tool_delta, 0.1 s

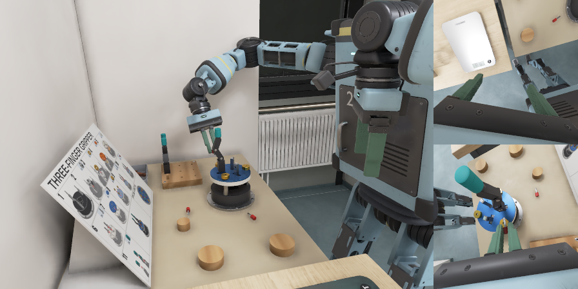R -26 318 867, 26 85 -46, -96 18 -19, 11. L 251 191 453, 0 100 0, 30 0 95, 94. Base. Camera 473, -1 33 94, 100 4 0

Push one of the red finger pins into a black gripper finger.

R497485502503499501489 L500500500 B500500500
